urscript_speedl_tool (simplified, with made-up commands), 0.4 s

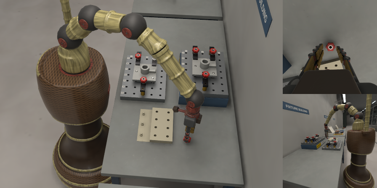R 232 1371 958, 0 100 1, -35 1 -94, 51. Base. Camera 1427, 0 74 67, 100 0 0

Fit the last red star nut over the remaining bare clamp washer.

speedl(in_tool([0.000, 0.003, 0.057, 0.00, 0.00, -0.04]), a=5)
rq_move(157)
set_base([0.000, 0.000, 0.000])
